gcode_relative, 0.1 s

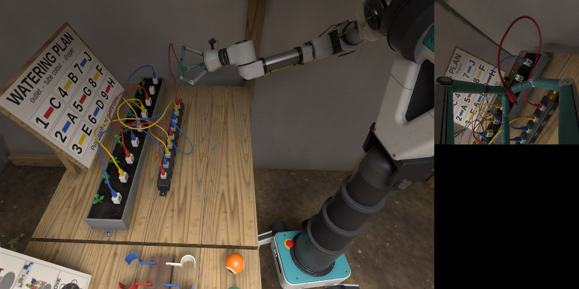R 541 -582 205, 90 -25 -36, -34 10 -93, 7, tips 0 -6 165, 12 10 167, -8 2 165. Base. Camera 473 330 786, -8 -65 -76, -99 11 1

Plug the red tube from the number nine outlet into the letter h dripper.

G91 G1 X20.9 Y-5.6 Z-6.1 A-4.6 B-0.7 C1.6 S0.0
